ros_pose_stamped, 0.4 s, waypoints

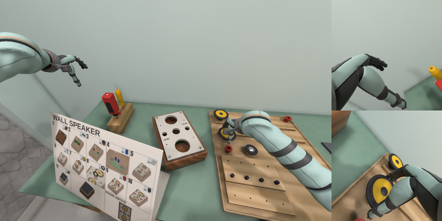R 590 -211 53, 1 0 -100, 100 0 1, 78, tips 13 -8 104, 17 85 106, 3 81 105. L 610 437 318, 37 7 -93, -91 -18 -38, 81, tips 13 8 104, 18 -86 105, 3 -87 105. Base. Head 9 29. Camera 207 15 522, 73 13 -67, 15 -99 -3
right_pose: {position: {x: 0.5903, y: -0.2109, z: 0.0531}, orientation: {x: 0.708, y: 0.706, z: 0.003, w: 0.001}}
right_gripper: {position: 0.0780}
right_thumb: {thumb_x: 0.0127, thumb_y: -0.0076, thumb_z: 0.1040}
right_index: {index_x: 0.0173, index_y: 0.0849, index_z: 0.1056}
right_middle: {middle_x: 0.0031, middle_y: 0.0809, middle_z: 0.1051}
left_pose: {position: {x: 0.6104, y: 0.4374, z: 0.3181}, orientation: {x: -0.759, y: 0.622, z: -0.123, w: 0.148}}
left_gripper: {position: 0.0806}
left_thumb: {thumb_x: 0.0129, thumb_y: 0.0083, thumb_z: 0.1038}
left_index: {index_x: 0.0180, index_y: -0.0864, index_z: 0.1048}
left_middle: {middle_x: 0.0034, middle_y: -0.0867, middle_z: 0.1050}
base: {forward: 0.0000, left: 0.0000, turn_left: 0.000}
head: {pan: 0.152, tilt: 0.500}

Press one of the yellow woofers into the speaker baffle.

right_pose: {position: {x: 0.5902, y: -0.2108, z: 0.0530}, orientation: {x: 0.708, y: 0.706, z: 0.003, w: 0.001}}
right_gripper: {position: 0.0585}
right_thumb: {thumb_x: 0.0128, thumb_y: 0.0163, thumb_z: 0.1057}
right_index: {index_x: 0.0176, index_y: 0.0726, index_z: 0.1077}
right_middle: {middle_x: 0.0039, middle_y: 0.0716, middle_z: 0.1049}
left_pose: {position: {x: 0.6103, y: 0.4373, z: 0.3182}, orientation: {x: -0.759, y: 0.622, z: -0.123, w: 0.148}}
left_thumb: {thumb_x: 0.0130, thumb_y: 0.0083, thumb_z: 0.1037}
left_index: {index_x: 0.0179, index_y: -0.0866, index_z: 0.1047}
left_middle: {middle_x: 0.0035, middle_y: -0.0862, middle_z: 0.1048}
base: {forward: 0.0001, left: 0.0000, turn_left: 0.000}
